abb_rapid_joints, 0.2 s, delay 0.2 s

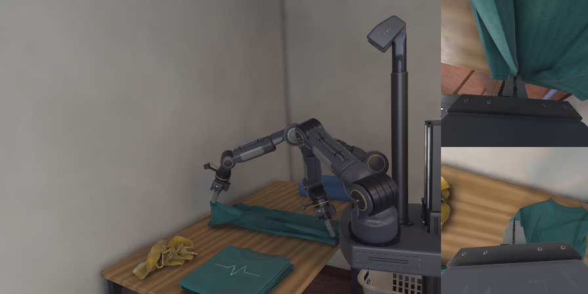R joints -19 69 -18 44 -19 49 17, 748 -103 917, 44 -11 -89, 3 -99 14, 3. L joints -49 74 8 91 -11 57 55, 214 -123 785, -37 27 -89, -25 -95 -18, 4. Torso joints 515. Base. Camera 88 1336 1404, 38 -91 -15, -92 -38 -8
T_ROB_R: MoveAbsJ [-19.4,69.4,-18.4,43.8,-18.5,48.9,17.3], vmax, fine, tool0;
T_ROB_R: g_MoveTo 2.6;
T_ROB_L: MoveAbsJ [-48.8,74.3,7.8,91.1,-11.3,57.3,55.4], vmax, fine, tool0;
T_ROB_L: g_MoveTo 4.4;
Set_torso [515.0];
Set_base [0.0,0.0,0.0];

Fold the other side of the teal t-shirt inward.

T_ROB_R: MoveAbsJ [-20.5,71.0,-19.0,42.1,-19.5,49.4,17.2], vmax, fine, tool0;
T_ROB_R: g_MoveTo 0.0;
T_ROB_L: g_MoveTo 5.7;
Set_base [0.0,-0.2,0.0];
